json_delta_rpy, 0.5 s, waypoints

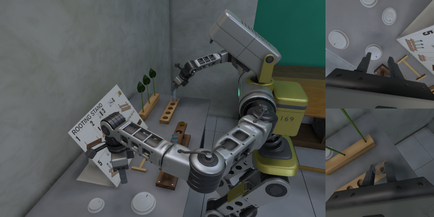R 488 -363 112, 54 -20 -82, -35 -94 0, 27. L 474 410 155, 0 0 -100, 49 -87 0, 48. Base. Camera 171 854 722, 27 -81 -52, -96 -29 -4

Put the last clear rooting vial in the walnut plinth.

{"right": {"position": {"x": 1.5, "y": 9.5, "z": 46.2}, "rotation": {"roll": 0.0, "pitch": 0.0, "yaw": 1.5}, "grip": 0.21}, "left": {"rotation": {"roll": 0.0, "pitch": 0.0, "yaw": -0.1}}, "base": {"forward": 0.2, "left": 0.0, "turn_left": 0.0}}
